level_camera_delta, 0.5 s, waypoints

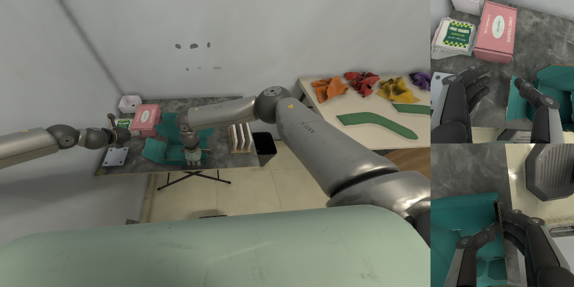R -101 687 339, 0 100 4, -3 4 -100, 0, tips 0 -9 141, 23 5 145, 0 6 145, -23 6 145. L -415 583 435, 1 76 65, 99 -11 11, 43, tips 0 31 145, 23 -30 146, 0 -30 147, -23 -30 146. Camera 751, 0 84 55, 100 0 0

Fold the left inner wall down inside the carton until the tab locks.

R500505501500500500500t500515492i500489495m500489495r500488494 L442560510498491511501t500500500i500499500m500500500r500500500
